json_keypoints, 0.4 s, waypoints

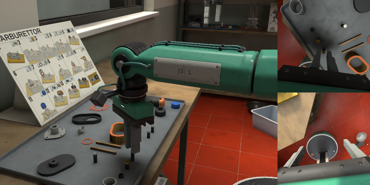R 487 -116 259, 0 0 -100, 0 -100 0, 110. L 314 691 46, -1 -1 -100, 93 -37 0, 17. Base. Camera -62 1171 404, 56 -75 -34, -80 -60 1
{"right": {"points": [487.5, -116.1, 379.2, 487.2, -51.3, 259.1, 487.1, -181.3, 259.3]}, "left": {"points": [314.7, 691.9, 166.2, 331.4, 684.3, 46.2, 296.7, 698.0, 46.3]}, "base": [0.0, 0.0, 0.000]}

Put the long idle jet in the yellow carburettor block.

{"right": {"points": [487.3, -116.4, 379.0, 487.1, -51.5, 258.9, 487.0, -181.5, 259.0]}, "left": {"points": [314.4, 692.0, 161.0, 331.1, 684.5, 40.9, 296.5, 698.2, 41.1]}, "base": [-0.1, 0.0, 0.000]}
